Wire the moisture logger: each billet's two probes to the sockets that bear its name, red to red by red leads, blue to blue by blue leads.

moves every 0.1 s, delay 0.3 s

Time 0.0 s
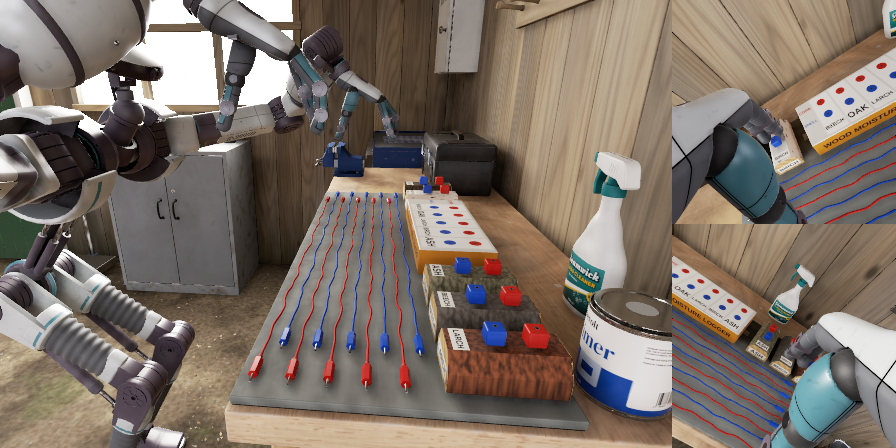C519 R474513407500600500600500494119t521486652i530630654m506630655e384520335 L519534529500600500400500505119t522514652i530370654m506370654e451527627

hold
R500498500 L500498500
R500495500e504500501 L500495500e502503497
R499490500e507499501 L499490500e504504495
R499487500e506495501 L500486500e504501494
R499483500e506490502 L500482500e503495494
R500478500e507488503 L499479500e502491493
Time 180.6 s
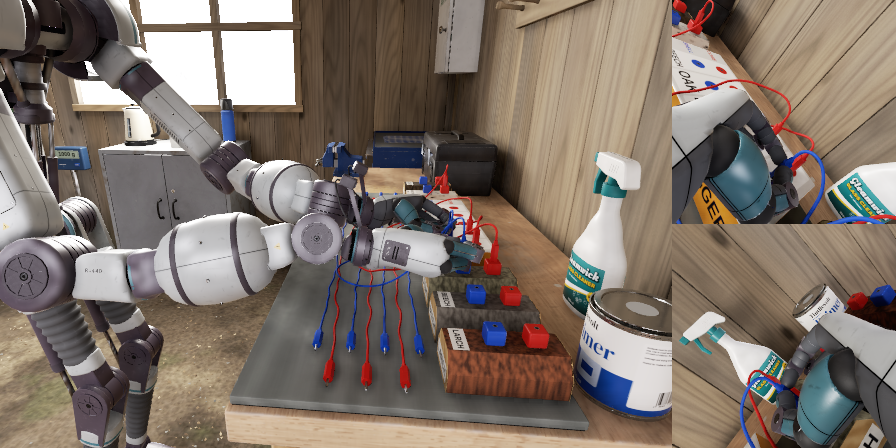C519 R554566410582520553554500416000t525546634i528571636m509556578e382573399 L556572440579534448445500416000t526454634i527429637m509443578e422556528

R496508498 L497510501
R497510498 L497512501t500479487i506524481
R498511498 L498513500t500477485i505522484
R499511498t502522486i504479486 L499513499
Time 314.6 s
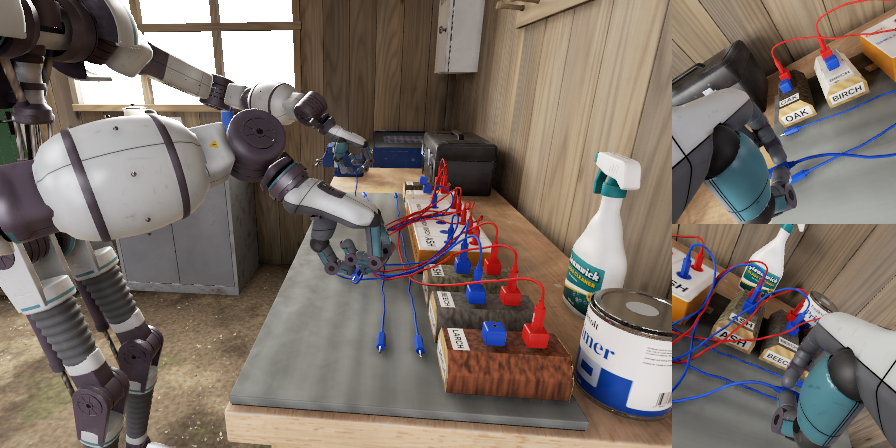C519 R509567398523597503592479468000t524546633i527571635m509555587e374534342 L516568574515598491402514485000t524454633i527429635m509446587e388508642

R508489529510511489500 L514487495486493495500t501492496i502509495
R509488528511511489500t501509496i501491495 L515487495486494495500t501491496m500499497
R509492528511512489500 L515489495486494494500i501510495
R509493528510512489500t501510495i501489494m500500499e506527533 L515491494486493494500m500499498
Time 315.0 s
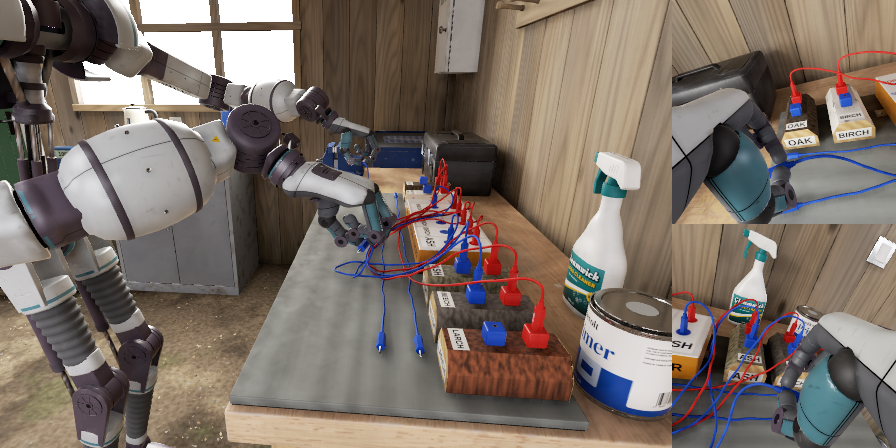C519 R513562409538592512583472451000t525546633i528571636m509555586e376544351 L522562571524594475405517473000t525454633i528429635m509446582e387510642

R509495527510512489500e506525534 L515493495487493494500t501490495i502511494m500500498
R510494526511512489500 L517492495487494494500i502510494
R510497526511511489500t501511494i502488493m500500499 L516495494486494495500i502511494m500500499
R510499526510511489500 L516496494486493495500
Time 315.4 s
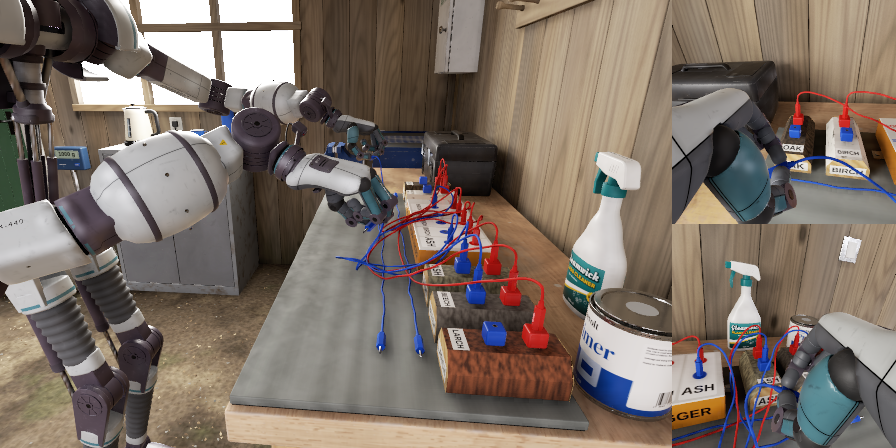C519 R518557422557580519566470431000t524546633i527571636m509555585e378556365 L530556568536583458410518459000t524454633i527429636m509445580e387514640

R511499525510512489500t502512494i503487492m500500499e505523542 L517497495486493494500t502488494i503512493e502520489
R511499524511512489500e505520543 L517498495486493494500t501489495i502511493
R511502523511512489500t502513493i503486491m500500499e504518544 L517500495487493494500
R511503522510512489500e504516544 L517501495487493494500t501488494i502514492
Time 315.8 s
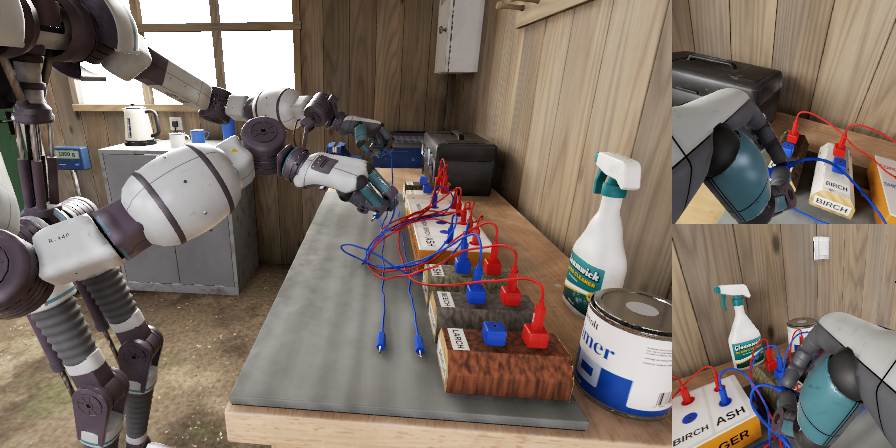C519 R523555433572567521548474416000t524546633i527571636m509555584e380566382 L538554565546570445416515448000t525454633i528429636m509445579e388522635

R512504521510512489500e505514544 L517503495486494494500t501490495i502511493m500499499
R513505519511512489500t502515492i503485490m500500499e506510541 L517505495486494494500t502487494i503513492
R513507517511512488500e511502528 L517507496486493494500t502485492i503515490
R514509514510512489500t502516492i503484490m500500498e513499523 L517508496486493494500t502484492i503516490
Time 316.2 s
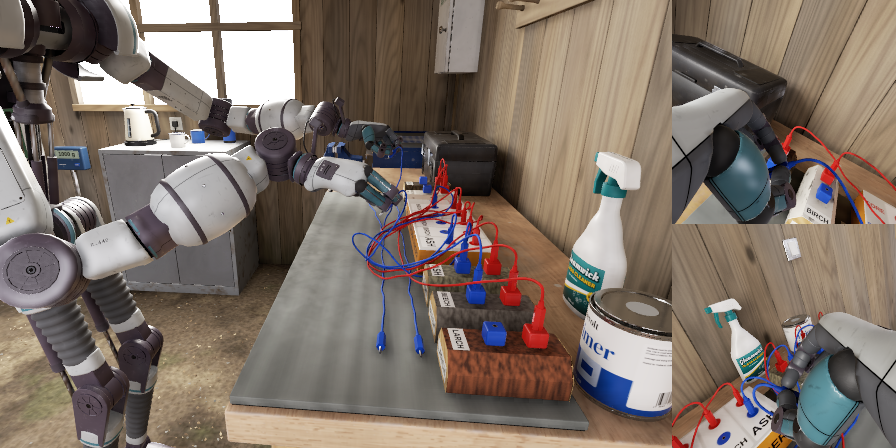C519 R528555441583553517531482407000t525546633i527570635m509555583e382573401 L545553563556555438422510439000t524454633i527429636m509444579e389534628

R514512510510511490500i499484490m500500498e511500526 L516511495487493495500t502483491i503518489m500501501
R513512507509510491500t501512494i499487493m500500497 L514512496489494496500
R509509504506507493500t501509495i502490494m500501497 L510510498492495497500t502482490i499518489m500501502
R505507502504504496500 L506507500495497497500i504519488m500500501
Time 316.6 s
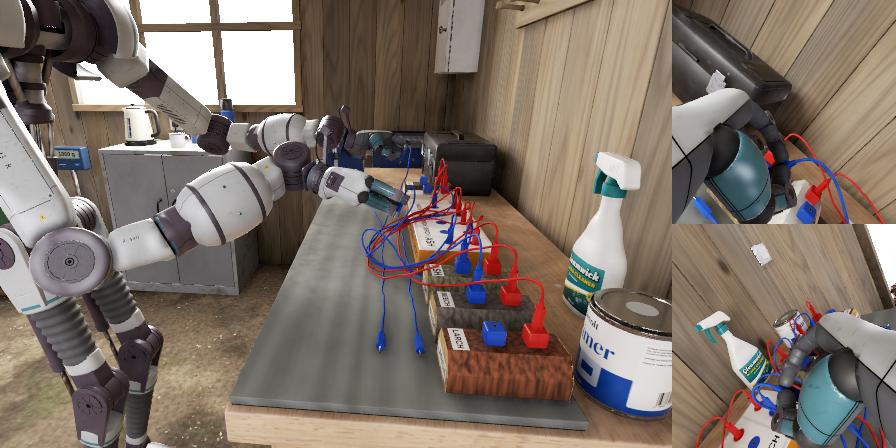C519 R534558447593537509512494401000t524546633i527570635m509555582e387574413 L552556561565538434428503430000t525453633i531430635m509444578e390548615

L502503499t503485492i504516490m500499499
R500501500 Lt502489494i502512492m500499498
L500500500500499500500t502491495i502511493
L500501500
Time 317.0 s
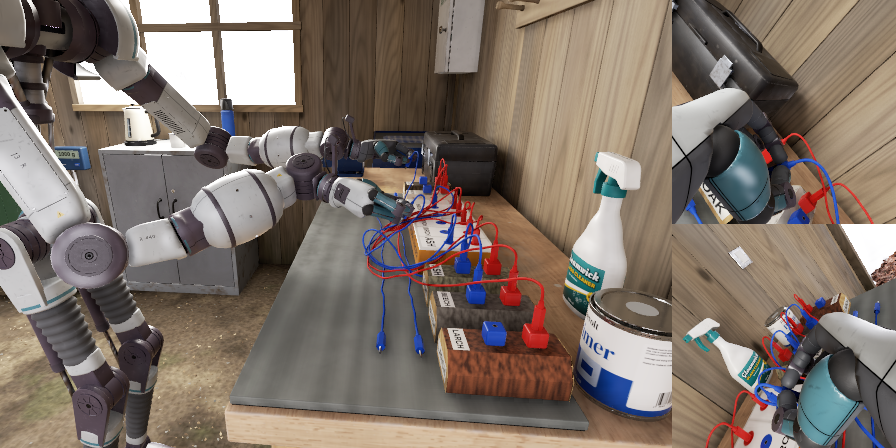C519 R537561448595530505505500400000t524546633i527570635m509556579e388574419 L556559560569529434431500427000t524453633i527429636m509444580e390555607

hold
hold
R504499501 L502499496
R509499503500501499500 L505498491
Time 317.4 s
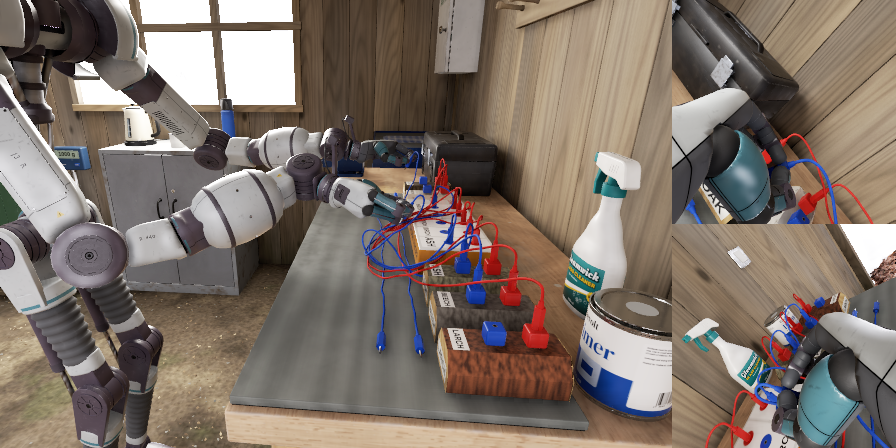C519 R537561448595530505505500400000t524546633i527570635m509556579e388574419 L556559560570529435432500427000t524454633i527429636m509444578e390556606

R518499505 L509498484499500499500
R526499507500500499500 L513498479
R530499509500500498500t502510495i503489493e524487511 L515499474499500498500
R531500510500500497500t502512494i503487492e524485511 L516500473498500498500
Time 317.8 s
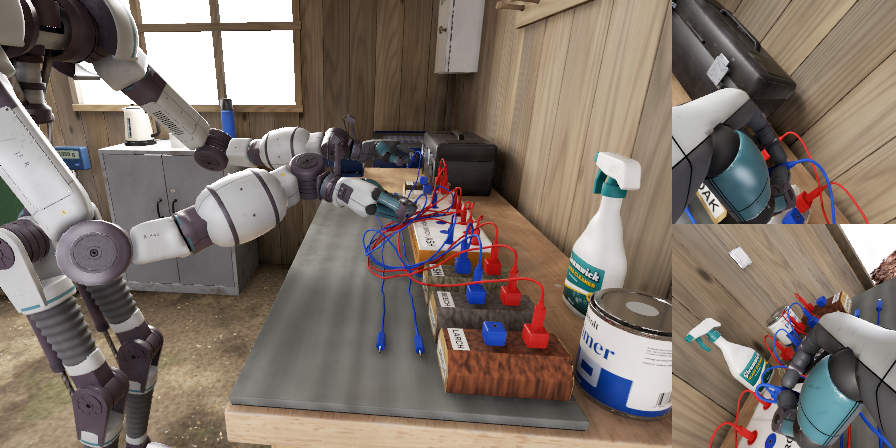C519 R541561449596529504504500400000t524546633i527570635m509556579e391573422 L558558557570529435432500427000t524454633i527429636m509444578e392557602

R531503509500500496500t502515492i503485490e523485513 L515503472497500497500t502489495i502512493m500500501
R530503509500499495500t502517491i502483489e522484514 L515502474497500496500t502490496i502511494
R524511507500500495500t503519489i503481487e517487511 L513510478497500496500t502489495i502512493
R519514505501500495500t503521488i504479486 L511513484496500496500t502490495i502511493
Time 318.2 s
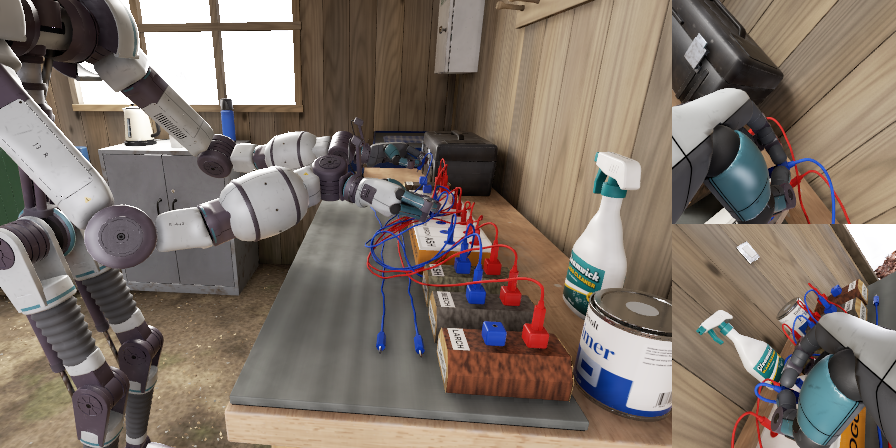C519 R557561454597523504504500400000t525546633i528570635m509556579e402566428 L565558543571524433431500427000t524453633i527429636m509444578e398561591

R511513503500500496500 L506514490t502489495i502512493
R504508501500500498500 L502508496t502490495
R500507501i504480487 L500506500499499499500i502511493
R499508500t503519490i504482489m500500499 L499509501
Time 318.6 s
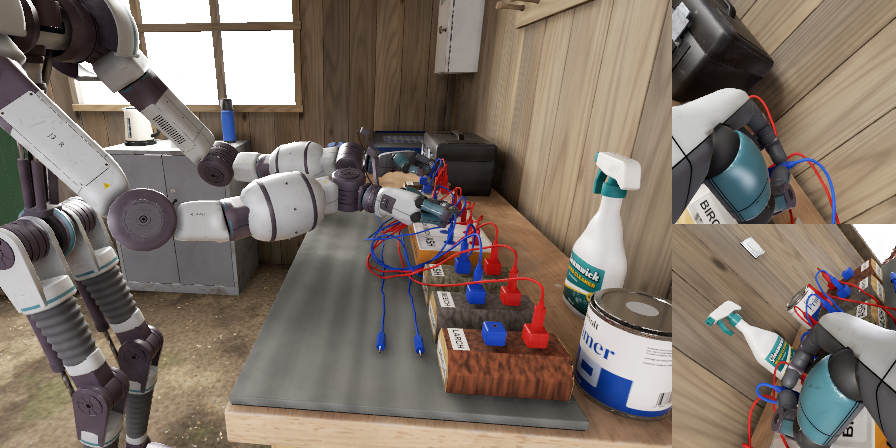C519 R564566456598517504504500400000t524546633i527570635m509556579e408562432 L569563538571518432431500428000t524453633i527429636m509444579e401565579

R500507500t502515492i503485492 L499508500t502490496
R501505500t501511495i502488494 L501504500
Rt501512494i502487493
Ri501488493 L500502500
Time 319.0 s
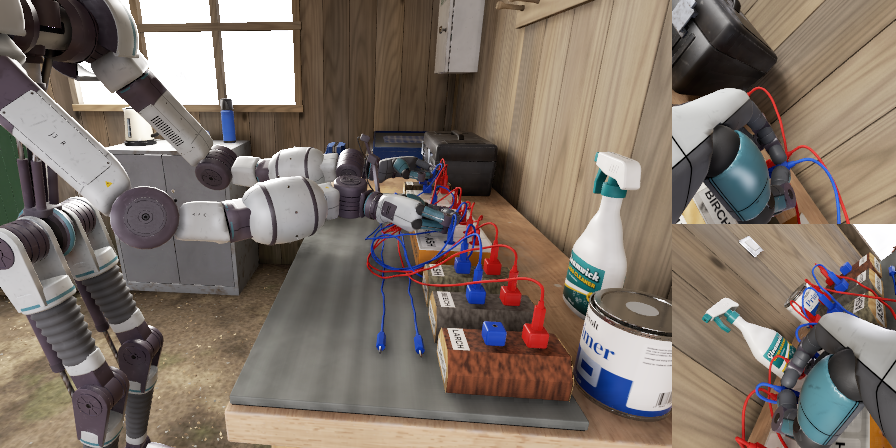C519 R563568456598517504504500400000t525547633i527570636m509556578e408562433 L569565538572517433432500427000t524454633i527429636m509444579e401566577

R500503499t501514493i502486492
Rt502516491i503484490 Lt502488494i503513492
Rt502518490i504482489 Lt502486492i503515490
Rt503521488i504480487m500500501 Lt502484491i504517489
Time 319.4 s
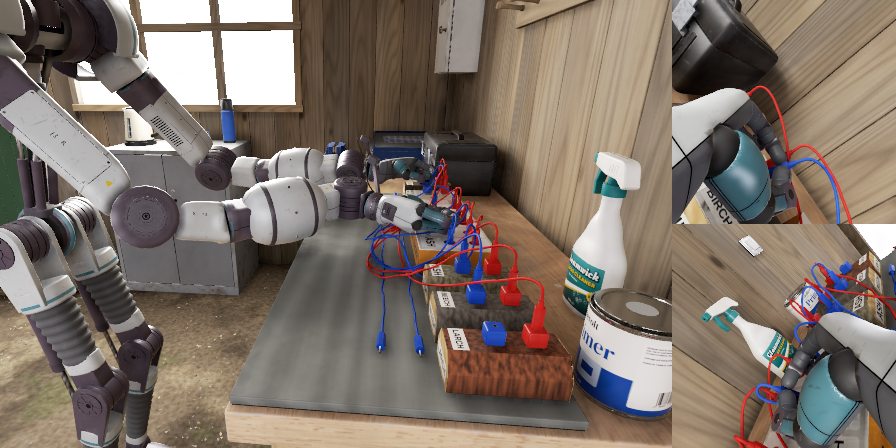C519 R563569456598517504504500400000t525546633i527570636m509556578e408561433 L569566538572517433432500427000t525454634i527429636m509444579e401566576

Rt503523486i501478485 Lt502481489i502519487
Ri504477485 L504500500t502479488i501521485
R501505500 L506502500t503478488i504522485
R499504501 L506501500
